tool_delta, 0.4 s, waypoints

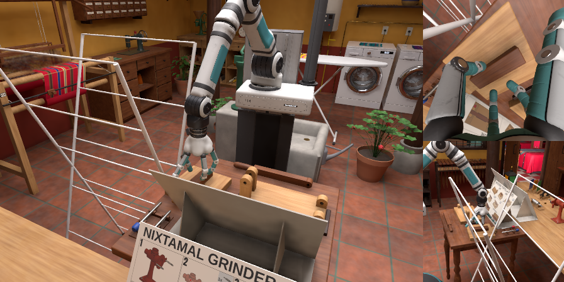R -44 567 868, -1 100 0, 86 1 -52, 56, tips 0 -36 147, 113 -36 129, 21 29 147, -21 29 147, -110 -36 131. Base. Camera 649, 0 45 89, 100 0 0

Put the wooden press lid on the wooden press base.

R496499533499500500499t500500500i500500500m500500501r500500501l497499497 B500500500
